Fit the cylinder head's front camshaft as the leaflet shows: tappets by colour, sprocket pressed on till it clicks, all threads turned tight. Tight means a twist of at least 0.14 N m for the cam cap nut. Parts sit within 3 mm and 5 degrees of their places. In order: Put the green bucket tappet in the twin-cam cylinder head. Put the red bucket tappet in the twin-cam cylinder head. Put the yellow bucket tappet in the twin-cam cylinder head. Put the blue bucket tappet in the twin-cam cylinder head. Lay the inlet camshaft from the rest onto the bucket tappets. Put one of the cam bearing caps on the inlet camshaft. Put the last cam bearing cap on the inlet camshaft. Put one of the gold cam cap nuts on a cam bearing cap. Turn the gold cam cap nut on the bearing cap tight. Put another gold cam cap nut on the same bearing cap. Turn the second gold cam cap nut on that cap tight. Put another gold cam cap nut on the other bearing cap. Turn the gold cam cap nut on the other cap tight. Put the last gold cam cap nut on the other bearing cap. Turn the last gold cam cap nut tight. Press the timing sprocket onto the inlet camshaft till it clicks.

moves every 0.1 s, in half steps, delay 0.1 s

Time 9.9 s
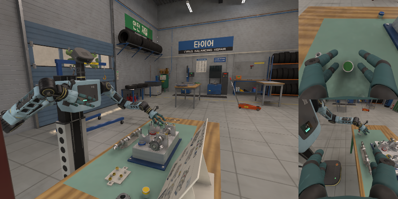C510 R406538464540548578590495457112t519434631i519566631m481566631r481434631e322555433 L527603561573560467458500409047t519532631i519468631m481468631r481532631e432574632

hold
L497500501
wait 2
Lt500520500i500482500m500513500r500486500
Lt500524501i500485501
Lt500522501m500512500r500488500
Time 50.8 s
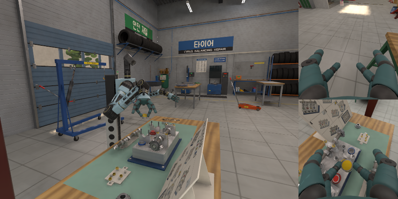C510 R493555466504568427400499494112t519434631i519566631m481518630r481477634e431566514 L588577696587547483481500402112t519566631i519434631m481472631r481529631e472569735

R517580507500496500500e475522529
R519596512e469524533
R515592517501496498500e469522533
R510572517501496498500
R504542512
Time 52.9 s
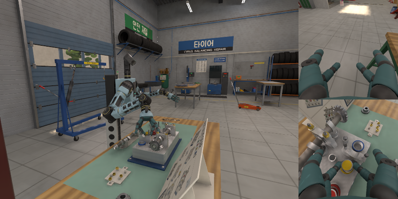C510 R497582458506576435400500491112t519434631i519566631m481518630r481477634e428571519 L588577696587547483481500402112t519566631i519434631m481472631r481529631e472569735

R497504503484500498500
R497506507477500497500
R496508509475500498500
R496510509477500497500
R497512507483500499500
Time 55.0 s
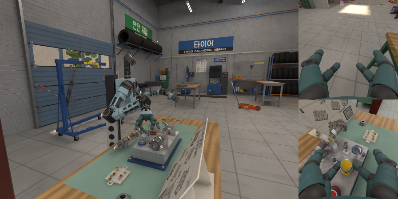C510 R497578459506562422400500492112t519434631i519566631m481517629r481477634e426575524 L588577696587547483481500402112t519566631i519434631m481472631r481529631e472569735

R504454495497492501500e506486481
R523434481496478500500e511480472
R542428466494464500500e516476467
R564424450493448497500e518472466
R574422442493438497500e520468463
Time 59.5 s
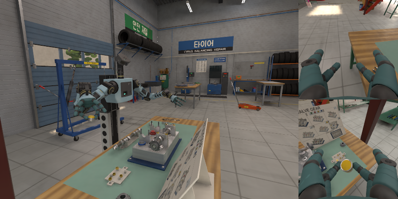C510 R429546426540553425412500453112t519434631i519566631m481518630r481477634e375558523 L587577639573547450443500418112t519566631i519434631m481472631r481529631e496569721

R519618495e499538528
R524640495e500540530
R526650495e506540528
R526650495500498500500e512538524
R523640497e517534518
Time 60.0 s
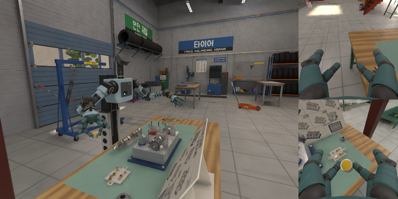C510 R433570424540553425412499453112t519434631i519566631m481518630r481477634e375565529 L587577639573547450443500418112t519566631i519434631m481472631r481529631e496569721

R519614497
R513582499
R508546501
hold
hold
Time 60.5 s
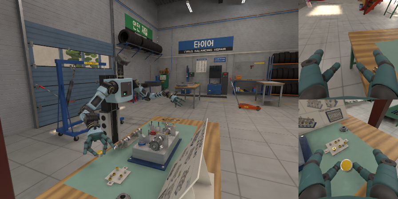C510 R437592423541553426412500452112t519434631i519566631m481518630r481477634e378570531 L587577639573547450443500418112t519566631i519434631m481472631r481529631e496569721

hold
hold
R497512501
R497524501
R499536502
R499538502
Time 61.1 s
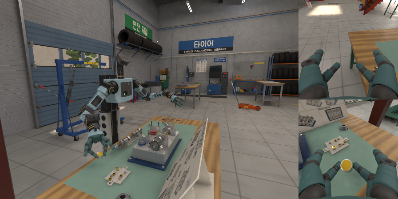C510 R437594423541553426412500452112t519434631i519566631m481518630r481477634e378571531 L587577639573547450443500418112t519566631i519434631m481472631r481529631e496569721

R499538502
R499534502
R498524504
hold
hold
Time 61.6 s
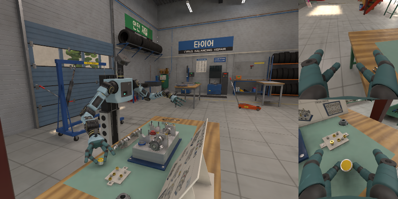C510 R437602423541553426412500452112t519434631i519566631m481518630r481477634e380573532 L587577639573547450443500418112t519566631i519434631m481472631r481529631e496569721

hold
hold
R499500502
R499502502
R499506502
R499508502
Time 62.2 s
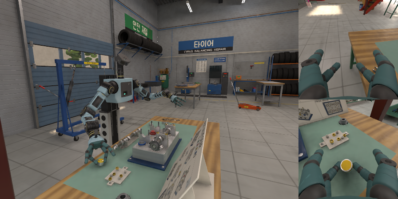C510 R437603423541553426412500452112t519434631i519566631m481518630r481477634e380573533 L587577639573547450443500418112t519566631i519434631m481472631r481529631e496569721

R499508502
hold
hold
hold
Rm500509500r500493500
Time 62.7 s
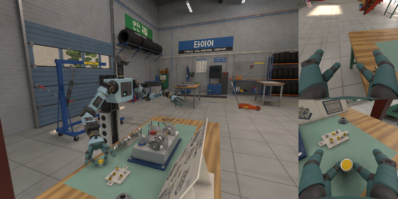C510 R437604423541553425412500452112t519434631i519566631m481518630r481477634e380574533 L587577639573547450443500418112t519566631i519434631m481472631r481529631e496569721

Rm500515500r500487500
Rm500515499r500482499
Rm500514499r500491499
Rm500504500r500500498
Rm500498502r500506498
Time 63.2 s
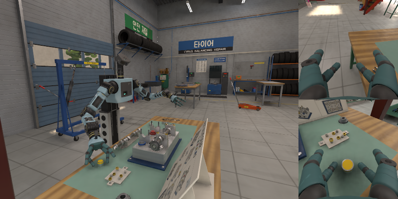C510 R437605423541553426412500452112t519434631i519566631m481534629r481464634e380574533 L587577639573547450443500418112t519566631i519434631m481472631r481529631e496569721

hold
hold
Rr500502499
Rm500499500
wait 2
R499478502
R499458502500502500500e492490494
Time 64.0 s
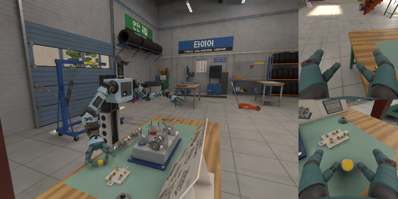C510 R437605423541553426412500452112t519434631i519566631m481530631r481470631e380574533 L587577639573547450443500418112t519566631i519434631m481472631r481529631e496569721

R498436504504514502500e500496494
R500428504506530502500e518504492
R500436504509548504500e541514489
R500450504512558503500
R498468504510554502500
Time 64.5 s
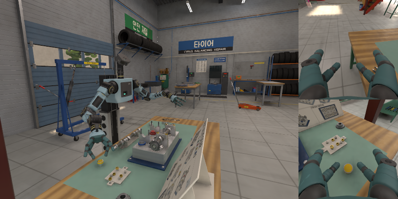C510 R437594423530556423407500463112t519434631i519566631m481530631r481470631e382574532 L587577639573547450443500418112t519566631i519434631m481472631r481529631e496569721

R498478504508542501500
R498488504504526502500
R499492502502512501500
R499496502
hold
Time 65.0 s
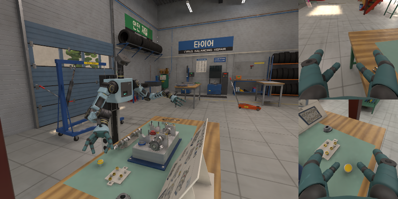C510 R436590424508560420400500490112t519434631i519566631m481530631r481470631e390575529 L587577639573547450443500418112t519566631i519434631m481472631r481529631e496569721

hold
R498522499
R499544497
R499560497
R501558498e503510510
R500550500
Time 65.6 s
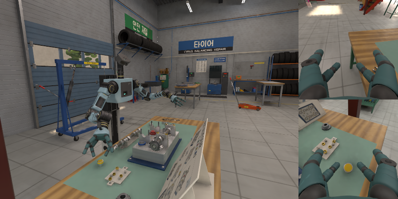C510 R436595423508560420400500490112t519434631i519566631m481530631r481470631e391577530 L587577639573547450443500418112t519566631i519434631m481472631r481529631e496569721

R499540502
R498526504
hold
hold
hold
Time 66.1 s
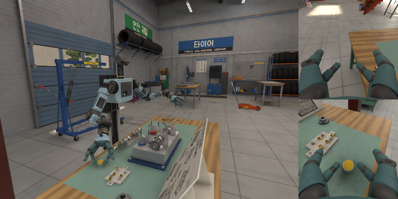C510 R436603423508560420400500490112t519434631i519566631m481530631r481470631e392578531 L587577639573547450443500418112t519566631i519434631m481472631r481529631e496569721

hold
hold
hold
R498498499
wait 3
Rm500492500r500509500
Rm500488500r500511500
hold
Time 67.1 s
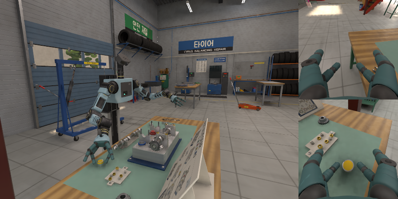C510 R436603423508560420400500490112t519434631i519566631m481529631r481471631e392578531 L587577639573547450443500418112t519566631i519434631m481472631r481529631e496569721

R499498502r500506500
Rm500495500r500506500
Rm500492499r500508498
R499498502m500489498r500511497
Rm500487497r500513496
Rm500485496r500515495
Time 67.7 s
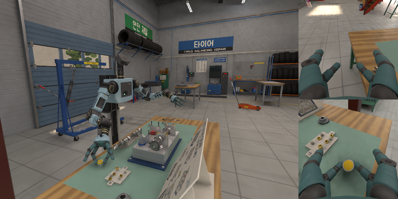C510 R436603423508560420400500490112t519434631i519566631m481521632r481479632e392578531 L587577639573547450443500418112t519566631i519434631m481472631r481529631e496569721

Rm500483495r500517494
hold
hold
R499474502
R501448503
R508414508
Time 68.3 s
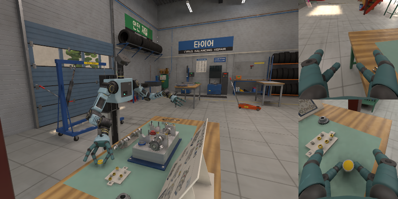C510 R436603423508560420400500490112t519434631i519566631m481520632r481480632e392578531 L587577639573547450443500418112t519566631i519434631m481472631r481529631e496569721

R517394516e498476478
R534376529502500501500e504470469
R549366539504500500500e513466462
R562362549e526464457
R570364555506498500500e535458452
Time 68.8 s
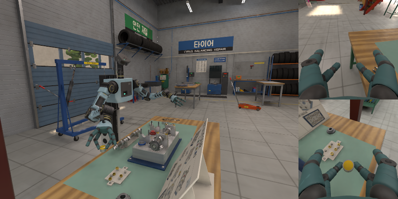C510 R441582426508561421400500490112t519434631i519566631m481520632r481480632e392573527 L587577639573547450443500418112t519566631i519434631m481472631r481529631e496569721

R582376564e546454452
R593392573506500500500e556454454
R606420585506500500500e565462462
R616448591e574474472
R621482595504500500500e581490488
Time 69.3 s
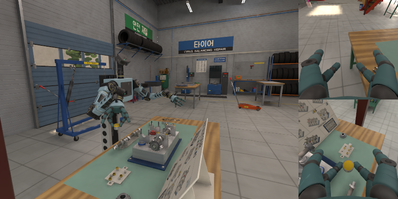C510 R458559439507564423400500490112t519434631i519566631m481520632r481480632e401565518 L587577639573547450443500418112t519566631i519434631m481472631r481529631e496569721

R623512596504500500500e585504503
R621540595504498500500e584516517
R616562591504498500500e578524526
R605574582504498500500
R591580572504498500500
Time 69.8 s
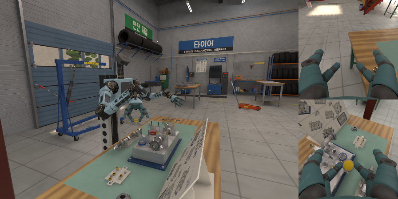C510 R483561458507566425400499490112t519434631i519566631m481520632r481480632e417566518 L587577639573547450443500418112t519566631i519434631m481472631r481529631e496569721

R570568557504498500500
R548552541
R525530523
hold
R503504503
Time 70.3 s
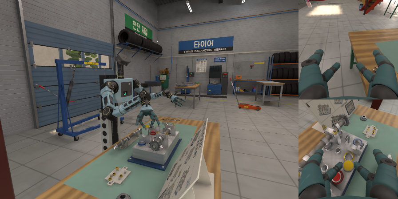C510 R497575469507568427401499490112t519434631i519566631m481520632r481480632e426571524 L587577639573547450443500418112t519566631i519434631m481472631r481529631e496569721

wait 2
R497498501
hold
R497500497503500499500
R496504479507500499500
R494510456513500501500
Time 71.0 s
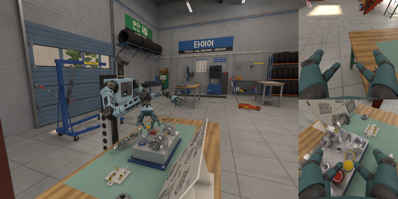C510 R498575469507568427401500489112t519434631i519566631m481520632r481480632e426571524 L587577639573547450443500418112t519566631i519434631m481472631r481529631e496569721

R493516443517500501500
R493522443517500501500
R496522457
R495522474506498500500e500492494
R496520488e495496496
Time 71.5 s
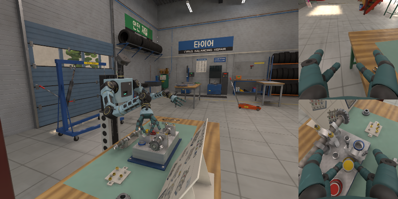C510 R497579460507575434401500490112t519434631i519566631m481520632r481480632e428568523 L587577639573547450443500418112t519566631i519434631m481472631r481529631e496569721

R498516495
R498512499498500499500
R498506499496500498500
R498504499490500498500
R497504501484500498500
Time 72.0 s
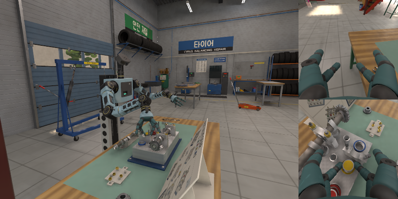C510 R497583458507575435401500489112t519434631i519566631m481520632r481480632e427568522 L587577639573547450443500418112t519566631i519434631m481472631r481529631e496569721

R497506507477500497500
R498506510476500496500
R497508512477500497500
R496508509483500499500
R497508507489500500500
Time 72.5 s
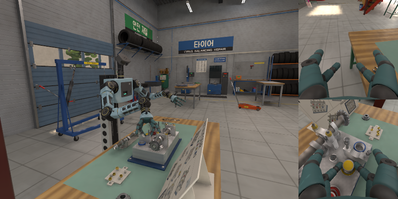C510 R497584459509565425401501489112t519434631i519566631m481520632r481480632e423571524 L587577639573547450443500418112t519566631i519434631m481472631r481529631e496569721

R497508503
Rm500498498r500503499
R497502501m500496497r500505499
Rm500495496r500507498
Rm500492495r500510496
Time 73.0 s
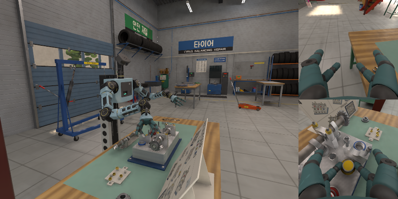C510 R497585459509562422401500489112t519434631i519566631m481521632r481479632e422573524 L587577639573547450443500418112t519566631i519434631m481472631r481529631e496569721

Rm500490495r500512496
Rm500488496r500514495
Rm500505499r500497499
Rm500511499r500490499
Rm500515499r500486499
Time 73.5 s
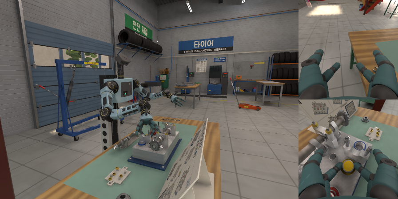C510 R497585459509562422401500489112t519434631i519566631m481521630r481479631e422573524 L587577639573547450443500418112t519566631i519434631m481472631r481529631e496569721

Rm500514500r500483499
Rm500503501r500494500
Rm500497502r500502501
Rm500494502r500507501
hold
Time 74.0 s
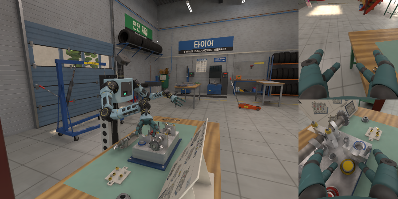C510 R497585459509562422401500489112t519434631i519566631m481533630r481466630e422573524 L587577639573547450443500418112t519566631i519434631m481472631r481529631e496569721

hold
hold
hold
R497478501
R497452501
R498420499500502500500
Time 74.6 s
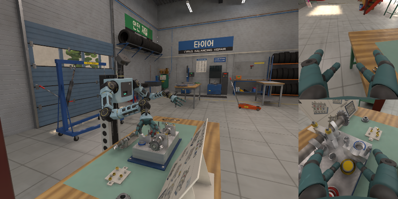C510 R497585459509562422401500489112t519434631i519566631m481529631r481471631e422573524 L587577639573547450443500418112t519566631i519434631m481472631r481529631e496569721

R498398499500504500500e528466479
R490380492497508501500e535456473
R478376480497512501500e531450472
R456402460497514501500e511458474
R437438442498514499500
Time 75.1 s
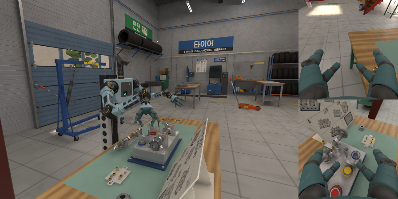C510 R496565458506561421400500492112t519434631i519566631m481529631r481471631e427566520 L587577639573547450443500418112t519566631i519434631m481472631r481529631e496569721

R437472442498510499500
R446490452498508499500
R468498472
hold
hold
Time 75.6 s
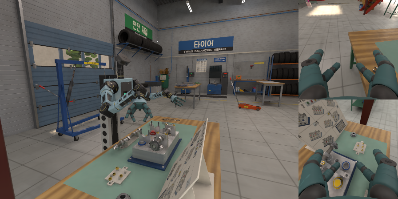C510 R485557448500561420400500500112t519434631i519566631m481529631r481471631e424562517 L587577639573547450443500418112t519566631i519434631m481472631r481529631e496569721

hold
hold
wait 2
B501500504
B505499515
B510498532
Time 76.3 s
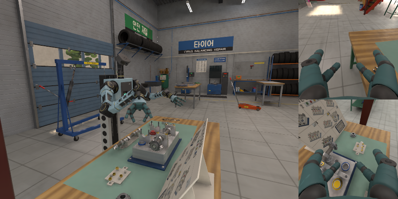C510 R486557448501560420400500499112t519434631i519566631m481529631r481471631e424562517 L587577640573547450444500417112t519566631i519434631m481472631r481529631e496569721

B515498548
R502500501 B519498560
B521498568
B522497572
B522497572
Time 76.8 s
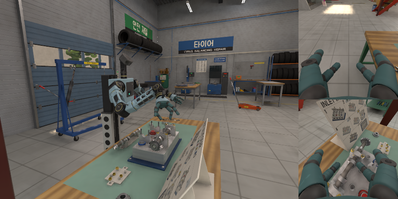C510 R529558460516561422402500480112t519434631i519566631m481529631r481471631e451562516 L591577668581547466461500408112t519566631i519434631m481472631r481529631e486569729

B521497567
B518498557
B514498544
B509499528
B503500512
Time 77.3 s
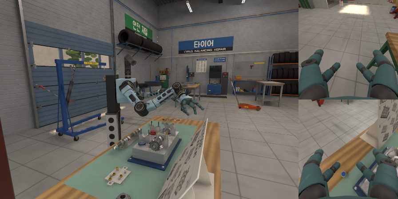C510 R571557482531560427408500460112t519434631i519566631m481529631r481471631e485562521 L589577698587547483481500402112t519566631i519434631m481472631r481529631e473569737

hold
hold
hold
hold
hold
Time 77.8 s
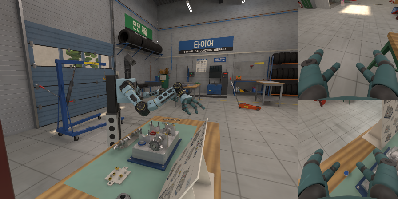C510 R572557483532560427409500459112t519434631i519566631m481529631r481471631e488562522 L587577700587547484482500402112t519566631i519434631m481472631r481529631e471569738

hold
hold
hold
hold
R497502501
R499522502
